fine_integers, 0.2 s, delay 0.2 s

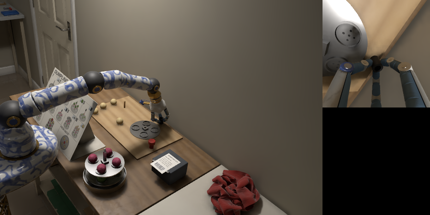R 778 -91 900, 34 0 -94, 94 1 34, 20, tips 0 -18 146, 17 10 146, -14 8 146. Base. Camera -189 -1107 1861, 58 62 -53, 76 -64 9
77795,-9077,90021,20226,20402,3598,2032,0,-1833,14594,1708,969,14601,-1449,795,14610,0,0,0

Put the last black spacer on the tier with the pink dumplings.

73421,-11854,93288,20224,20396,3604,521,0,-1021,14286,589,435,14097,-358,224,14111,4,-19,0
